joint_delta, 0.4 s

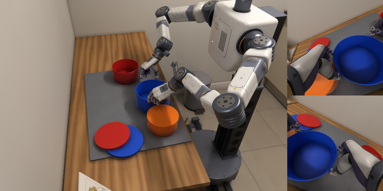R joints 62 53 -88 129 27 -65 93, 460 -113 120, 1 29 -96, 100 -1 0, 50, tips 9 3 124, 12 92 125, 6 43 73, -10 40 65, -21 40 58. L joints 73 43 -101 127 26 -67 105, 460 63 118, 1 -29 -96, -100 -1 -1, 51, tips 10 -2 124, 12 -92 125, 6 -44 75, -10 -41 66, -21 -39 60. Torso joints 763. Base. Camera 739 955 935, -17 -75 -64, -97 23 -1

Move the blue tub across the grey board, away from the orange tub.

R517499512515526486495485t505505501i503495501m500500496r500500496l500500497 L526499504515528494499498t510499501i505502501m500500500r500500500l500500500 B500500500
